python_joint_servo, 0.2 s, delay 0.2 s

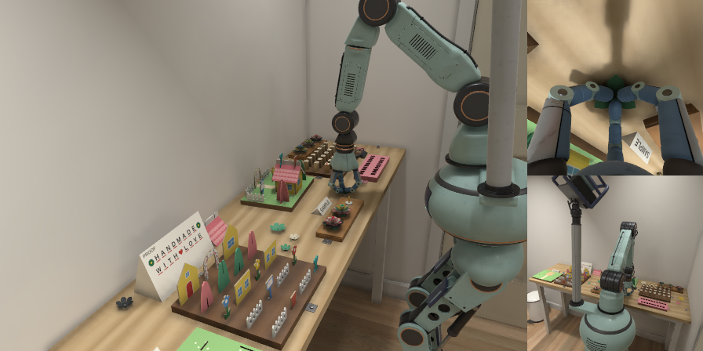R joints 0 36 129 0 8 -119, 347 1 2, 0 0 -100, -49 87 0, 9, tips 0 -12 133, 10 7 133, -11 7 132. Torso joints 291. Base. Camera -3 1241 616, 43 -81 -39, -89 -45 -5
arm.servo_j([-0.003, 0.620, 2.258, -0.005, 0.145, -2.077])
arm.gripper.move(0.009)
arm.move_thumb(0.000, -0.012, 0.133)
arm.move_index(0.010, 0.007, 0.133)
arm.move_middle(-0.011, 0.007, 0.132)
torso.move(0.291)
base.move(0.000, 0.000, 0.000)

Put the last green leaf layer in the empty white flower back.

arm.servo_j([-0.016, 0.579, 2.274, -0.010, 0.169, -2.060])
arm.gripper.move(0.000)
arm.move_thumb(0.000, -0.008, 0.130)
arm.move_index(0.006, 0.003, 0.130)
arm.move_middle(-0.008, 0.004, 0.130)
